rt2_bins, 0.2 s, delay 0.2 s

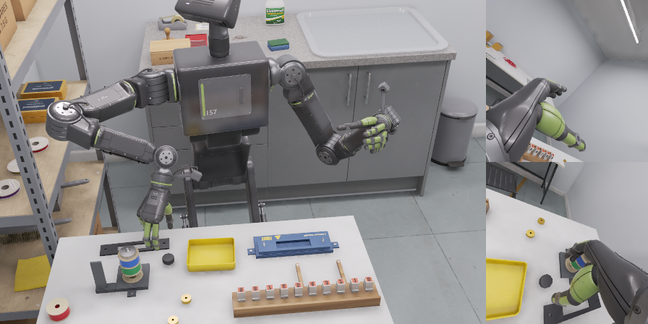R 426 -247 961, 2 3 -100, 83 -56 0, 74, tips 15 2 125, 24 91 126, 7 91 125, -10 41 63, -21 39 56. L 431 293 1227, 24 -97 10, -92 -26 -29, 96, tips 15 12 123, 21 -106 124, 4 -106 125, -13 -107 122, -28 -104 102. Base. Camera 1606 -220 2023, -80 14 -58, 19 98 -3

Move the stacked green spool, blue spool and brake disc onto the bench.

0 125 115 140 138 117 104 57 128 128 128 128 128 128 128 128 128 128 128 128 128 128 129 128 128 128 128 128 128 0 128 128 128 128 128 128 128 128 128 128 128 128 128 128 128 128 128 128
